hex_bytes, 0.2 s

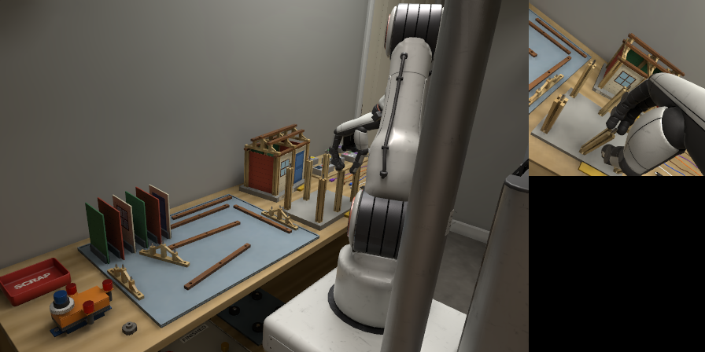R 283 430 1222, -2 100 1, -75 -3 67, 26, tips 21 42 176, 34 89 177, 9 90 177, -14 57 94, -30 55 85. Base. Camera 616, 1 36 93, 100 -4 0

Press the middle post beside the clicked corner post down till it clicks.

8027FD7E5800800800C718008008007FD80E8037FD816806800800800800800800800800800
